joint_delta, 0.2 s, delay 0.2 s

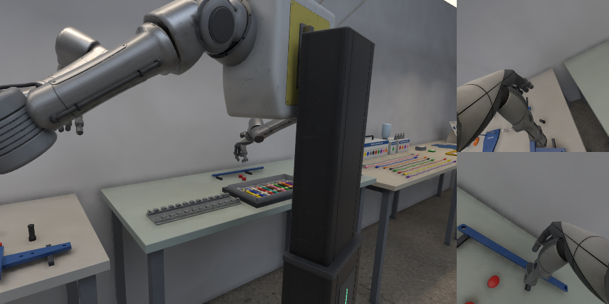R joints 14 69 -46 92 27 -38 67, 580 -554 926, 0 0 -100, 96 -29 0, 15, tips 16 28 122, 18 73 124, 7 47 80, -10 44 71. L joints 13 58 -11 143 41 -95 51, 501 336 1174, 0 0 -100, -100 0 0, 104, tips 9 10 133, 25 -112 135, 6 -113 135, -11 -113 131. Torso joints 920. Base. Camera -341 658 1261, 63 -75 -18, -77 -64 2

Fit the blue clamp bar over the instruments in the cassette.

R503466493451484532478499t500500500i500500500m500500499r500500500 L500500501500500500500500 B500500500
